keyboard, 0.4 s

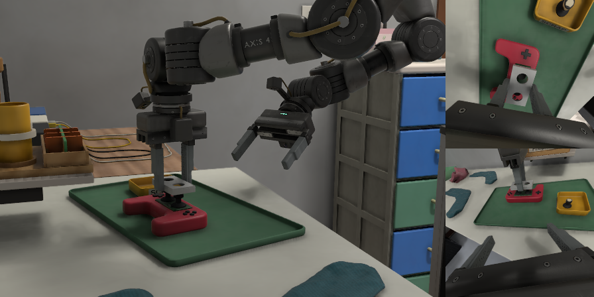R 76 248 1115, -53 54 -66, -78 0 63, 110. L -85 257 967, 0 100 0, 86 0 52, 42. Camera 1108, 0 20 98, 100 0 0

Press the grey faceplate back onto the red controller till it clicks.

L> f15 s1 x12
